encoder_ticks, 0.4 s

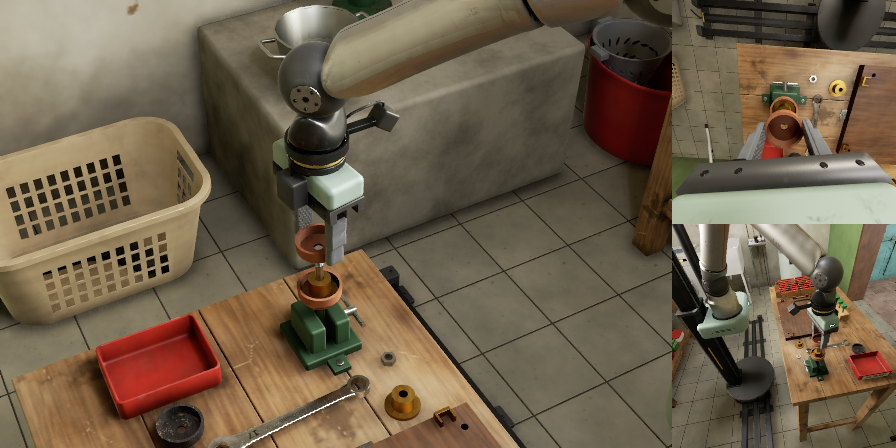R joints 49 30 5 94 -3 56 -52, 422 -388 177, 0 0 -100, -16 99 0, 51. Torso joints 512. Camera 794 378 973, -34 -66 -67, -89 46 0
2607,2394,2106,3115,2011,2682,1458,51,512

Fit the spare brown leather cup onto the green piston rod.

2606,2404,2104,3122,2010,2666,1459,49,512
